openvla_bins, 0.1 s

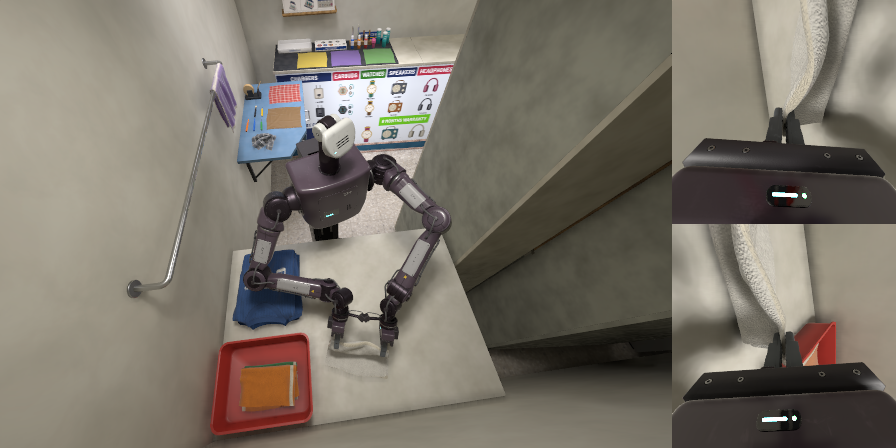R 3 488 989, -10 97 21, -12 20 -97, 5. L 186 510 971, -11 97 21, 12 -20 97, 5. Base. Camera 1212, -2 -52 -85

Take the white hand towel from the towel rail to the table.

129 125 138 128 128 128 0 130 125 138 129 128 128 0 128 128 128
